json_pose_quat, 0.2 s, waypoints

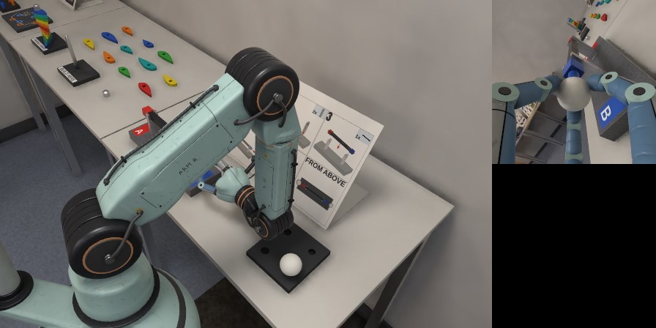R 336 -66 111, 58 81 -1, 0 -1 -100, 32, tips 0 -25 145, 21 12 145, -20 12 145. Base. Camera -358 -337 820, 70 16 -70, 23 -97 0
{"arm": {"position": [0.336, -0.066, 0.111], "rotation": [0.670, -0.676, 0.215, -0.219], "gripper": 0.032, "thumb": [0.000, -0.025, 0.145], "index": [0.021, 0.012, 0.145], "middle": [-0.020, 0.012, 0.145]}, "base": [0.000, 0.000, 0.000]}

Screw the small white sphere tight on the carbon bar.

{"arm": {"rotation": [0.704, -0.604, 0.369, -0.052], "gripper": 0.018, "thumb": [0.000, -0.014, 0.141], "index": [0.007, 0.003, 0.139], "middle": [-0.007, 0.004, 0.139]}}
